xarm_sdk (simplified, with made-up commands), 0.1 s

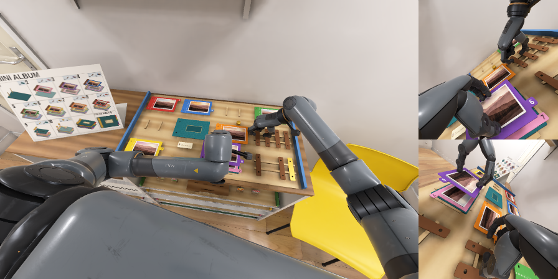R 599 -63 42, 0 1 -100, 0 100 1, 16, tips 17 24 108, 26 69 109, 6 44 75, -13 40 67. L 438 72 93, 0 0 -100, -98 -19 0, 58, tips 16 -10 124, 27 -83 124, 6 -86 125, -15 -79 121. Base. Head 19 56. Camera 118 22 645, 53 18 -83, 32 -95 0
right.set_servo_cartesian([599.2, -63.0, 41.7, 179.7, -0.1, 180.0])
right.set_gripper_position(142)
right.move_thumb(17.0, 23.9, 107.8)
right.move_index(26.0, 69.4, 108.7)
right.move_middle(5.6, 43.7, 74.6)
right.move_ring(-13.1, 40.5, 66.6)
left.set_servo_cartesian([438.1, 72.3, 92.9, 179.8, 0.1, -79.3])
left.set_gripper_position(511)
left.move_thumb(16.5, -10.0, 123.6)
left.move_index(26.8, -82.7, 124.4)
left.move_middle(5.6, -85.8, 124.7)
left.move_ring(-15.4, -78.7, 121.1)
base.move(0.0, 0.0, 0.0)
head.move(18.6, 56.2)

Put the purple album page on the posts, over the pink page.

right.set_servo_cartesian([599.0, -62.3, 41.8, 179.8, -0.1, 180.0])
right.set_gripper_position(147)
right.move_thumb(17.0, 23.0, 107.0)
right.move_index(25.8, 69.4, 108.6)
right.move_middle(5.6, 44.1, 73.9)
right.move_ring(-13.3, 40.4, 65.9)
left.set_servo_cartesian([438.0, 72.2, 88.1, 179.8, -0.2, -79.3])
left.set_gripper_position(383)
left.move_thumb(17.7, -22.8, 122.6)
left.move_index(26.8, -77.1, 123.9)
left.move_middle(5.6, -80.2, 123.9)
left.move_ring(-15.6, -78.4, 121.1)
head.move(18.7, 56.1)
